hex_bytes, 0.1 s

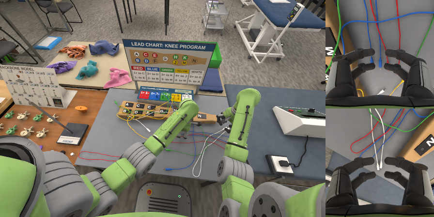R 359 674 349, 0 100 0, -52 0 85, 20, tips 19 -18 131, 18 18 130, -18 18 130, -18 -17 130. L 119 743 347, 0 100 0, -19 0 -98, 20, tips 18 18 130, 18 -18 131, -18 -18 130, -18 18 130. Base. Camera 1544, 0 82 57, 100 0 0

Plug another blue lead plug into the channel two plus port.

8068017FD800800800D8C800800800800800800800800800800800800800800800800800800D72800800800800800800800800800800800800800800800
